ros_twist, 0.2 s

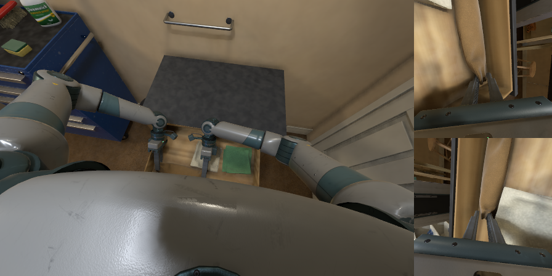R 271 48 676, -67 1 -74, 74 -2 -67, 22. L 270 294 671, -67 1 -75, -75 1 67, 22. Base. Camera 115 11 1472, 41 6 -91, 15 -99 0

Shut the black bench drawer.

right_twist: {linear: {x: 0.071, y: -0.030, z: 0.114}, angular: {x: 0.08, y: -0.24, z: -0.05}}
right_gripper: {position: 0.022}
left_twist: {linear: {x: 0.066, y: -0.006, z: 0.092}, angular: {x: -0.08, y: -0.13, z: 0.04}}
left_gripper: {position: 0.022}
cmd_vel: {linear: {x: 0.000, y: 0.000}, angular: {z: 0.00}}
